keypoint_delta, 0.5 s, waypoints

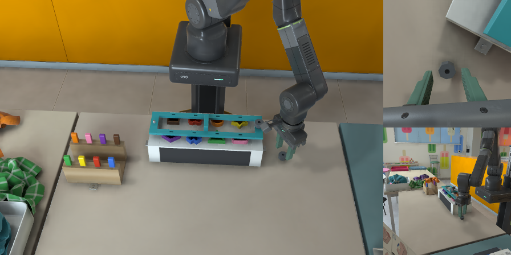R 287 1082 885, 0 100 0, -46 0 89, 44. Base. Camera 1125, 0 74 67, 100 0 0

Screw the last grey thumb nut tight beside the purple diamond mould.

R499528500499500524506500477 B500500500
